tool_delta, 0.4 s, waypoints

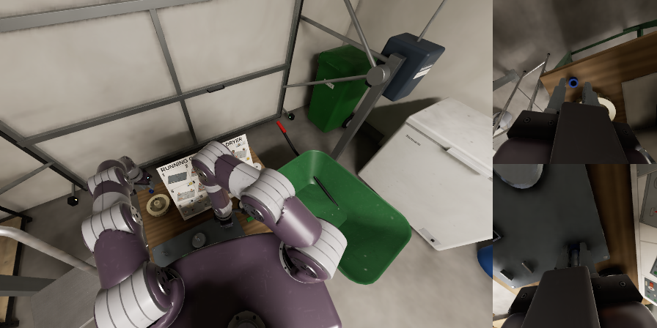R -91 879 283, 0 100 0, -27 0 96, 21. L -507 855 464, 0 99 10, 100 0 -5, 34. Base. Camera 907, 0 82 58, 100 0 0

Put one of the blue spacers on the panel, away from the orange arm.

R499499501500500500514 L500500500 B500500500
